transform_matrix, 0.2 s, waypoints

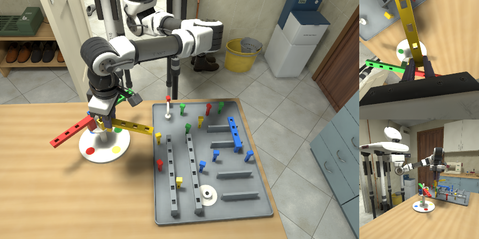R 725 -95 231, -2 -9 -100, 97 -26 0, 21. Base. Camera 1158 36 761, -62 11 -78, 10 99 5
matrix: 0.258 0.966 -0.020 0.725 0.962 -0.259 -0.089 -0.095 -0.091 0.003 -0.996 0.231; gripper: 0.021
base: 0.000 0.000 0.000

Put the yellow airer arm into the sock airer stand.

matrix: 0.411 0.911 -0.028 0.709 0.909 -0.412 -0.059 -0.105 -0.065 -0.001 -0.998 0.240; gripper: 0.000
